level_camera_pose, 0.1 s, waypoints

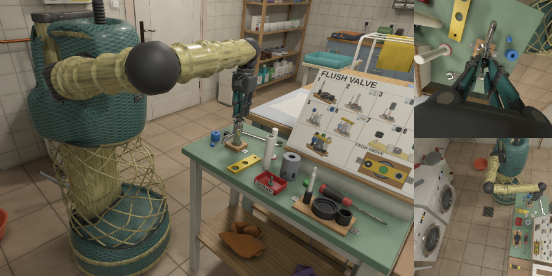R 149 427 998, 0 100 0, -73 0 69, 17. Camera 587, 2 48 88, 100 -3 0
R537607499500600500427500569017

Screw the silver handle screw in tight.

R537607499500600500427500568017
